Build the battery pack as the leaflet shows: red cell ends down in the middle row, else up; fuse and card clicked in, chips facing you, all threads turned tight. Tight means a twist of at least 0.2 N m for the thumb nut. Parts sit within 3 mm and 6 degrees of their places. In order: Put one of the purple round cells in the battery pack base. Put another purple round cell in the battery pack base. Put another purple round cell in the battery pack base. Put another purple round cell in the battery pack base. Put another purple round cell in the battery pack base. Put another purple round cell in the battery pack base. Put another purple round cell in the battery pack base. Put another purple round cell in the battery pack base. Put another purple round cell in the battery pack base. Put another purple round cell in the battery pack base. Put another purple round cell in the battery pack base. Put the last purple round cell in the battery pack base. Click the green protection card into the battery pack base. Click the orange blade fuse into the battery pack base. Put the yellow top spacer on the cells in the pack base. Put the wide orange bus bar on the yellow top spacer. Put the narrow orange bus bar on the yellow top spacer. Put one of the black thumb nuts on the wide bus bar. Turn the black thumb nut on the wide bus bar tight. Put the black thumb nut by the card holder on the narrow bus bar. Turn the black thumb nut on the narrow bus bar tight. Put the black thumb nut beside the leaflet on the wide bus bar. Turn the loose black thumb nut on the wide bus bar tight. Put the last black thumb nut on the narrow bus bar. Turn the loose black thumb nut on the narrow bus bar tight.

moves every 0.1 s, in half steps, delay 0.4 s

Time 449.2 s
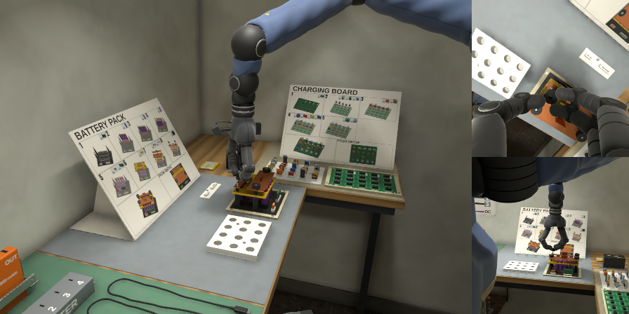C520 R508601491500600500476500597011t500480659i515518660m485510660e591470545

R500500497
R500500497
R501502498
R503502497
R503504497
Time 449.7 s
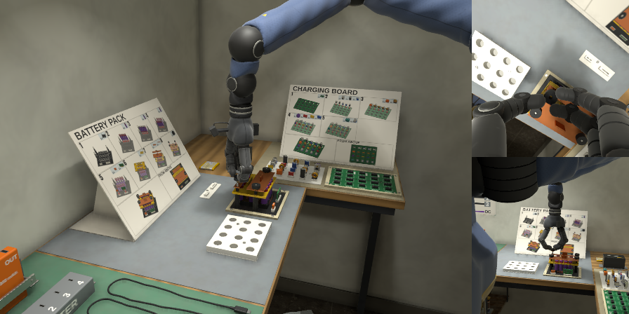C520 R507602491500600500477500597011t500480659i515518660m485510660e590470544

R501506498
R501508498
R501510498
R501508498
R501496498
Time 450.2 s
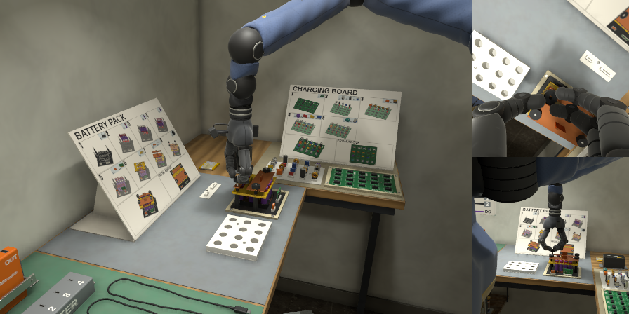C520 R507603491500600500476500597011t500480659i515518660m485510660e589471544

Ri500493497
hold
hold
hold
hold
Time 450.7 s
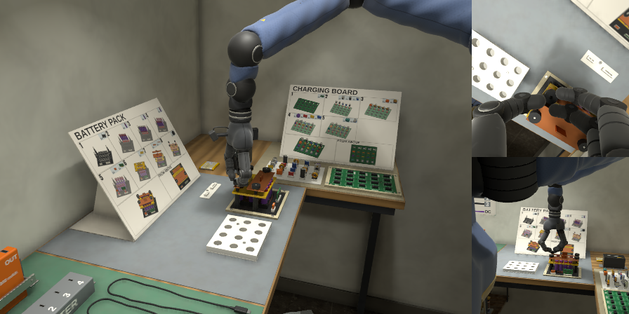C520 R507605491500600500476500597010t500481659i515518660m485508659e589472545

R503498497500502500500
R503498497499514502500t500506498i500493497m500499500
R503496497499532502500i500492496m500498499
R503498497500556500500
R501498496500576500500
R501498496500590500500e499518504
R501498496500594500500
R501498496500598500500
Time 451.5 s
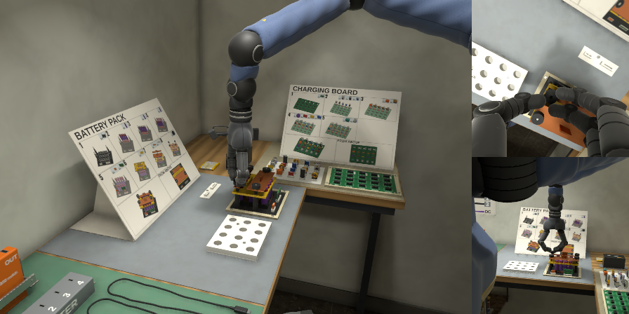C520 R507604491500600500499500600009t500481659i515518661m485507659e590474546

R500498497500600500500e501520506
R500498497500598500500
R500498497500596500500
R500498497500598500500
R500498497500598500500e497518503
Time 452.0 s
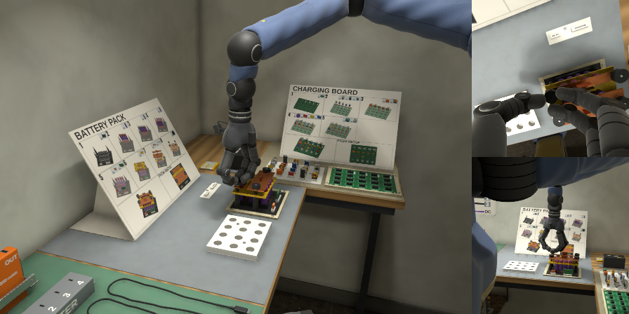C520 R506605490500600500576500565009t500481659i515518661m485506658e590478547

R500498497500598500500
R498498499500598500500
R500498500500598500500e502518504
R500498500500598500500
R500498500500598500500
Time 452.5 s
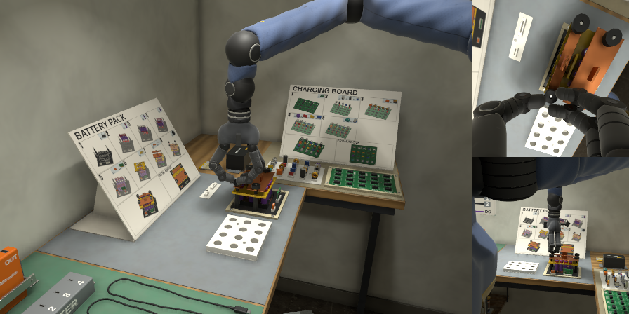C520 R506605490500600500598500481009t500481659i515518661m485506658e590483548

R500498500497598500500e503518505
R500498500499596502500
R503498500500596500500
R503498500500598500500
R503498500500600500500e503518505
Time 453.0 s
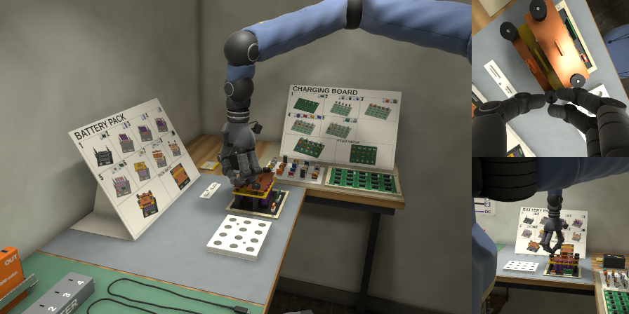C520 R505605491500600500545500411009t500481659i515518661m485506658e590487549

R501498498499598502500
R500498500499598502500e506514505
R500498500497598500500
R502498501498598499500
R502498501500598500500e502518504
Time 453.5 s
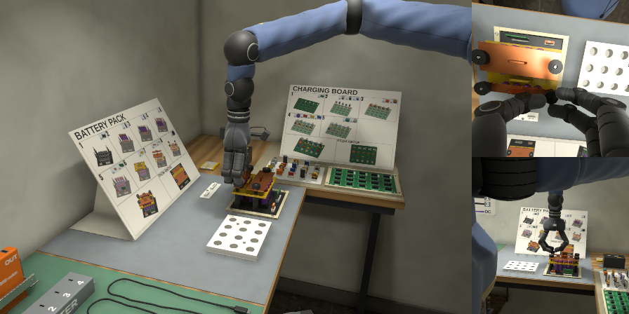C520 R506605492500600501458501409008t500482659i515518661m485506658e591492550

R503498500500598500500e503504503
R503498500499596502500e501484498
R503498500499592502500e501490498
R503498500499588502500e500488497
R503498500500580500500e499466494
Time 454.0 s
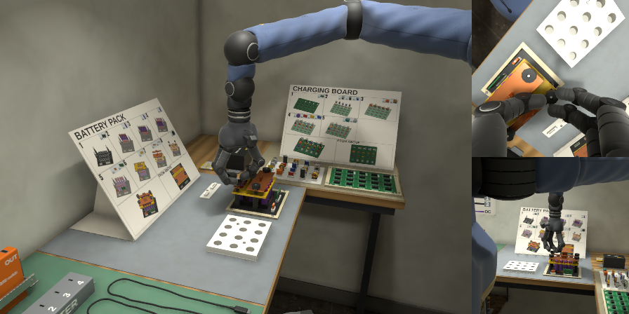C520 R506605492500600501405500468008t500482659i515518661m485506658e592495551

R503498500500560500500e498452490
R503498500500530500500
hold
R502498501
hold
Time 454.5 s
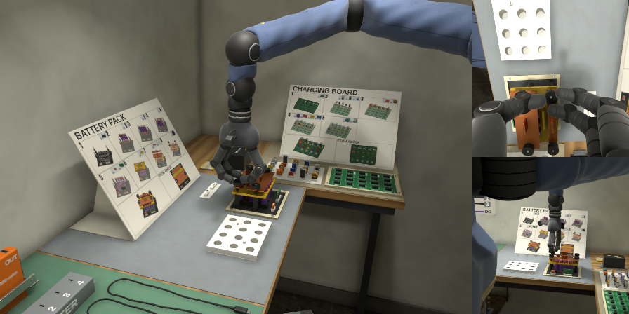C520 R507605491500600500413500549008t500482659i515517660m485506658e591486549

R501496498500500500500
hold
hold
hold
R501496498500500500500
hold
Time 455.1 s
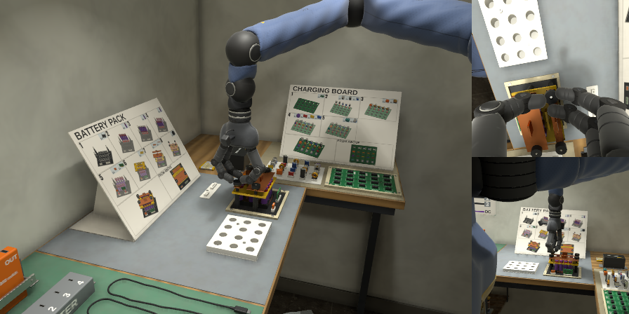C520 R507605491500600500415500553008t500482659i515518660m485506658e591485549

hold
hold
R501496498500500500500
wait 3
R501498498502490501500t500504498i500493496
R502498501502478501500t500502499i500497499
R502498501502460501500t500499500i500501500
R502498501502442501500t500498500i500502500m500502500
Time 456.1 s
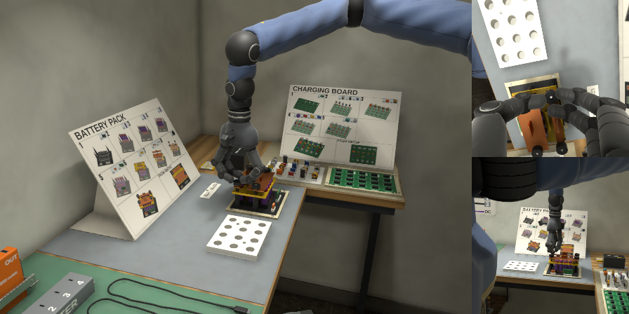C520 R507605491501600500416501554008t500482659i515518660m485506658e591485549

R500496500500422500500t500496500i500504500m500504500e498488496
R498494499500408500500t500495500i500504500m500505500
R497494497503402500500t500498500m500508501e494480492
R498496496503400500500i500499500m500510502
R498496496501402498500
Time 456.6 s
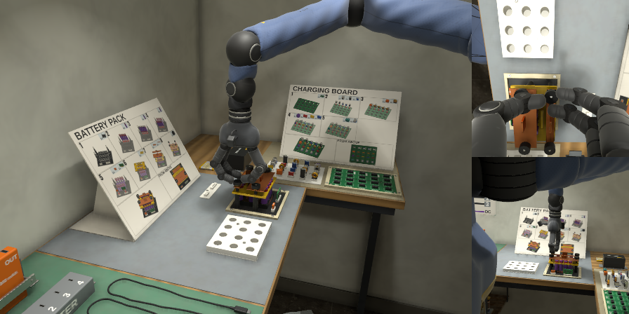C520 R507605492500600500402500522010t500480659i515519661m485507658e591484549

R500496497501402498500t500501500m500505501e495484493
R500496497500402500500
R499496494500402500500e494482492
R501498496501400498500m500501500
R499496494503400500500
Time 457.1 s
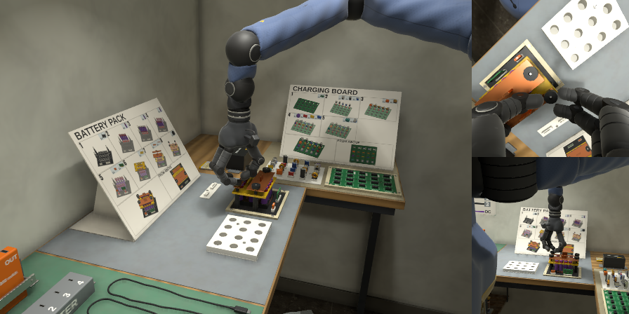C520 R506604492500600501423501436020t500478659i515521661m485518660e590479547

R501498496500402500500e496482492
R501496496500400500500
R503496497501400498500
R503496497501402498500e492484491
R501498496501402498500
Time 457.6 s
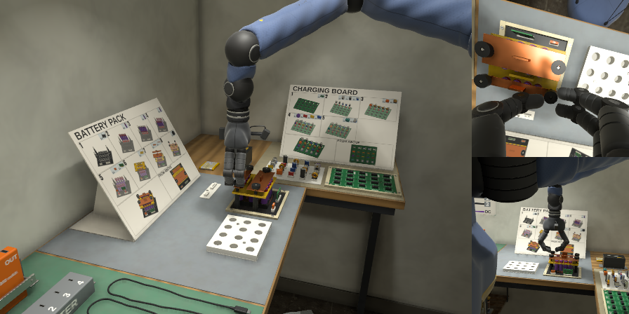C520 R505604491500600501504501400020t500478659i515520661m485520660e588473544

R501496496502402501500e495482491
R503496497500400500500
R503496497501400498500e493482489
R503498497501402498500e492478485
R503496497501400498500
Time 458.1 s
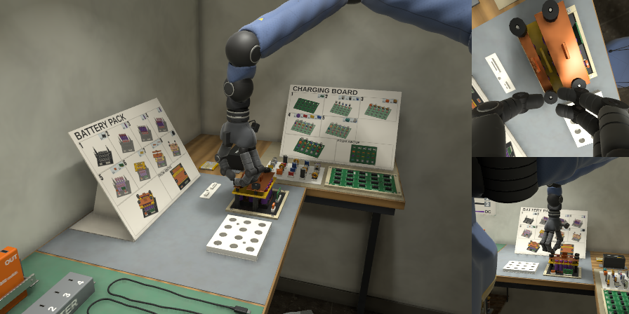C520 R506605491501600501582500443020t500478659i515520661m485520660e587468542

R504496495500402500500e495480488
R503496497500402500500
R503496497501402498500
R503498497501400498500e490480484
R501498496501400498500
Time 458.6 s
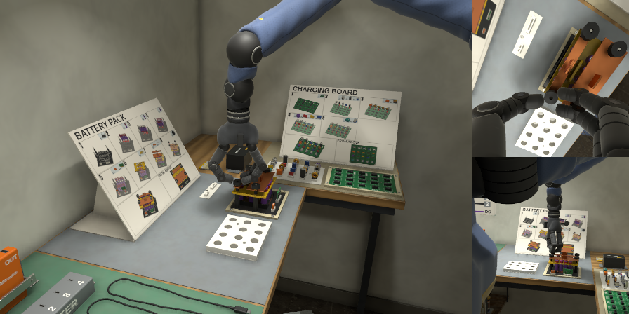C520 R506604491501600501595499531020t500478659i515520661m485520660e585461538

R503496497501400498500e491478482
R503498497500402497500
R501500498498402499500e491478482
R501500498500408500500e495494493
R501500498501418498500e505530519
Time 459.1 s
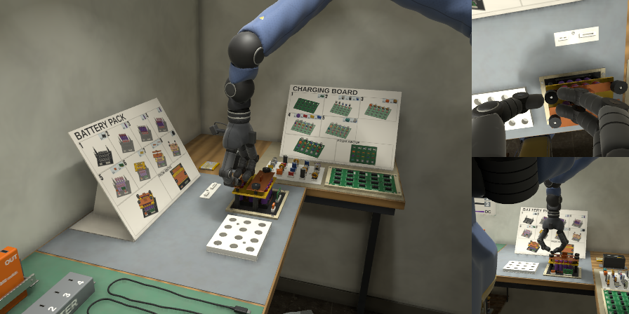C520 R506605490500600502533498594020t500478659i515520661m485520660e583454533

R503500500501440498500e510548532
R503500500500470500500
hold
hold
hold
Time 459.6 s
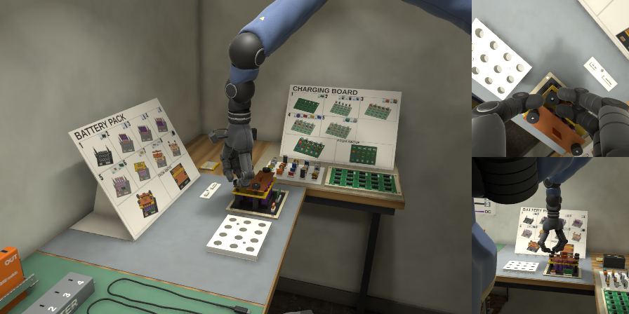C520 R506605490501600502453499588020t500478659i515520661m485520660e584456534

hold
R501496498500508500500t500506499i500494499m500495500e502518510
R501496498500518500500e504528517
R501498498500536500500t500505500m500495500
R501498498500554500500t500499500i500499500m500499500
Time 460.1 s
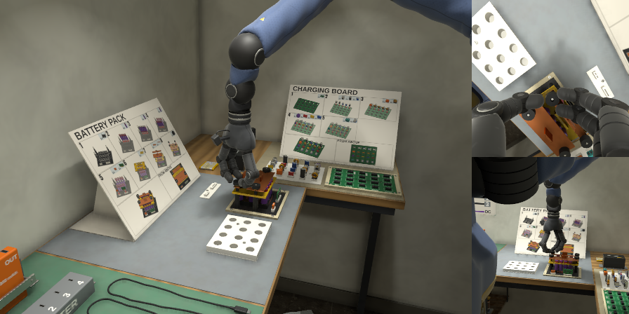C520 R506605490500600502446499584020t500478659i515520661m485520660e584456535

R500498497502576501500t500501498i500498498m500499498
R500500497500592503500t500503498i500496498m500497498e503528513
R500498497500598503500t500504498i500496498m500497498
R501498498499600502500
R501498498499600502500t500505498i500496498m500495498e504528514
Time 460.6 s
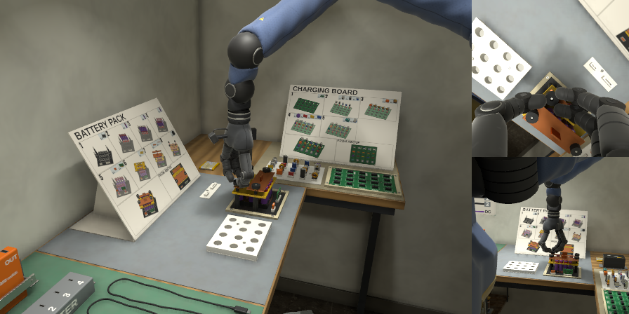C520 R506605491501600502475498597013t500482659i515517661m485517660e585462538

R501498498500600503500
R501498498502598501500
R501498498502600501500e502526510
R501498498500600503500
R501498498500600503500e504526511
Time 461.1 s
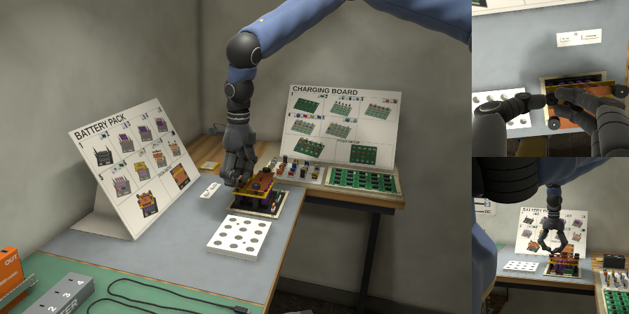C520 R506605491500600501561499579012t500482658i515516660m485517660e587468542

R503498500499598502500
R501498498499598502500e502520507
R503498500500598500500
R503498500502600501500
R503498500500600503500e504526508
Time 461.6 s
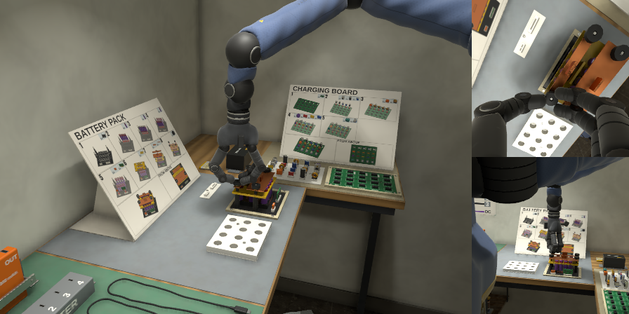C520 R506605491500600502600500498012t500482659i515516660m485516660e588474545

R504498498500600503500
R504498498499600502500
R504498498499600502500e502522507
R504498498502598501500
R504498498502598501500e502516504
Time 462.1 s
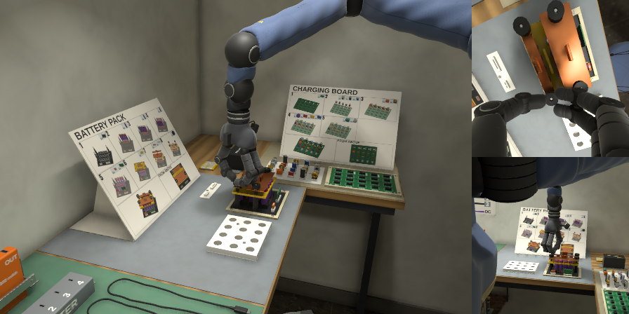C520 R506605491500600502560501420012t500482659i515516660m485516660e589479546

R504498498499600502500
R504498498499598502500
R503498497500600503500e501522506
R503498497500600503500
R503500497499598502500e500516503
